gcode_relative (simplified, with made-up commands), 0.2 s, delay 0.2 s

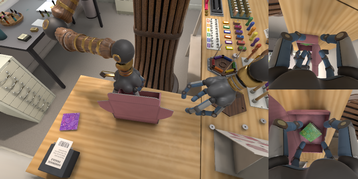R 539 -39 113, 4 1 -100, -77 63 -3, 101, tips 0 -60 178, 60 0 178, 0 60 178, -60 0 179. L 540 263 146, 18 -54 -82, 50 77 -40, 75, tips 0 47 179, 48 0 178, 0 -48 179, -47 0 178. Base. Camera 863 107 728, -50 -18 -85, -26 96 -5

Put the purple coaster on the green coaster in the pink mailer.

T1 G91 G1 X0.8 Y-46.3 Z0.8 A0.1 B0.6 C0.0 S101.5
